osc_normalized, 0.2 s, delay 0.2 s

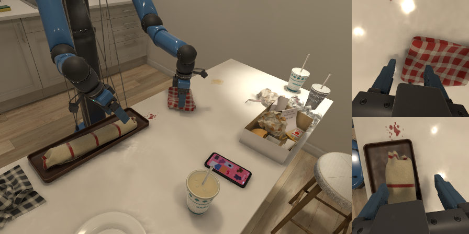R 623 -273 1026, 19 44 -88, 98 -1 21, 94. L 665 42 974, -3 4 -100, -70 71 5, 58. Base. Camera 1194 -635 1560, -49 61 -63, 73 68 9

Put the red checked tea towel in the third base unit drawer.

[0.000, 0.000, 0.000, 0.000, 0.000, 0.000, -1.00, 0.002, -0.001, -0.020, 0.001, 0.001, -0.016, -0.24, 0.000, 0.000, 0.000]
